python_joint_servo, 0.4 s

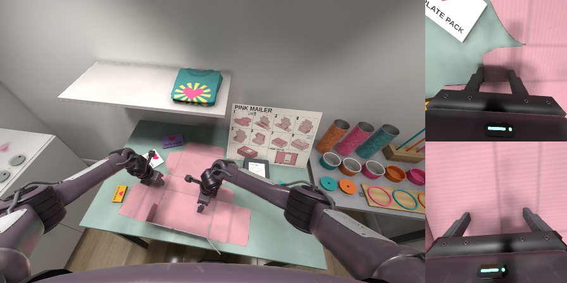R joints 41 3 -77 49 -49 -31 35, 441 56 16, 4 19 -98, 98 -21 0, 110. L joints 40 36 -68 53 -47 -17 72, 519 287 16, 16 -10 -98, -29 -96 5, 52. Torso joints 931. Base. Camera 127 4 836, 62 1 -78, 2 -100 0
right.servo_j([0.718, 0.046, -1.344, 0.849, -0.856, -0.536, 0.611])
right.gripper.move(0.110)
left.servo_j([0.701, 0.633, -1.185, 0.930, -0.815, -0.302, 1.263])
left.gripper.move(0.052)
torso.move(0.931)
base.move(0.000, 0.000, 0.000)

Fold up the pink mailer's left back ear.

right.servo_j([0.707, 0.030, -1.360, 0.800, -0.819, -0.505, 0.574])
left.servo_j([0.608, 0.722, -1.103, 1.083, -0.729, -0.261, 1.360])
left.gripper.move(0.050)
torso.move(0.930)
